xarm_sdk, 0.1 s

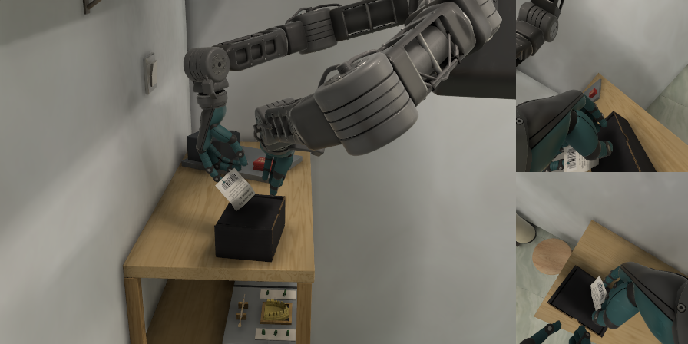R 454 119 1036, -70 -6 -71, 71 5 -70, 29, tips 15 30 125, 21 96 125, 4 53 126, -12 53 122. L 364 132 1006, 24 -13 -96, -7 99 -15, 26, tips 15 -26 124, 21 -67 126, 4 -67 125, -12 -68 121. Base. Camera 86 1262 1473, 25 -90 -35, -96 -27 -1
right.set_servo_cartesian([453.5, 118.7, 1036.4, -135.4, 0.3, 94.5])
right.set_gripper_position(260)
right.move_thumb(15.3, 30.3, 124.6)
right.move_index(21.1, 95.9, 125.4)
right.move_middle(4.1, 53.4, 125.6)
right.move_ring(-12.4, 53.0, 121.8)
left.set_servo_cartesian([364.3, 131.9, 1006.4, -171.4, 12.9, -174.2])
left.set_gripper_position(232)
left.move_thumb(14.9, -25.8, 124.2)
left.move_index(21.0, -67.0, 125.7)
left.move_middle(3.7, -66.9, 125.4)
left.move_ring(-12.1, -67.6, 121.4)
base.move(0.0, 0.0, 0.0)

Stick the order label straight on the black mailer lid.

right.set_servo_cartesian([450.6, 121.5, 1035.3, -134.9, 0.3, 94.0])
right.set_gripper_position(219)
right.move_thumb(15.3, 34.2, 124.6)
right.move_index(21.2, 96.0, 125.4)
right.move_middle(4.1, 51.5, 125.5)
right.move_ring(-12.4, 51.6, 121.7)
left.set_servo_cartesian([363.3, 128.3, 1004.3, -171.0, 13.0, -174.5])
left.set_gripper_position(230)
left.move_thumb(15.0, -25.8, 124.2)
left.move_index(21.0, -67.2, 125.8)
left.move_middle(3.6, -66.9, 125.4)
left.move_ring(-12.1, -67.5, 121.4)
base.move(0.0, 0.1, 0.0)
